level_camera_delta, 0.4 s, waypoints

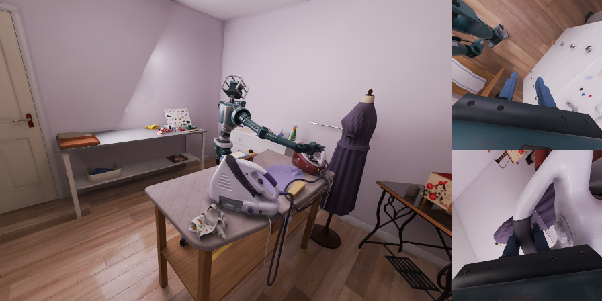R 809 433 1422, 98 1 20, -9 93 37, 26. L 224 418 2337, 0 100 3, 39 -3 92, 38. Base. Camera 1536, 3 34 94, 100 -8 0

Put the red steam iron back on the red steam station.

R499503500499500498526 L499500500
